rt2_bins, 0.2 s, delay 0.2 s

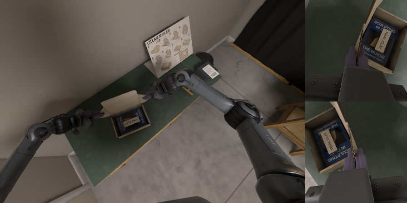R 538 -7 173, 4 70 -71, 100 -6 0, 6. L 465 267 175, 39 -59 -71, -83 -55 0, 7. Base. Head -8 68. Camera 216 -8 885, 37 -5 -93, -14 -99 0

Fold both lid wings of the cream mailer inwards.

0 123 129 128 130 126 98 255 124 125 128 128 126 157 255 128 128 128 128 128
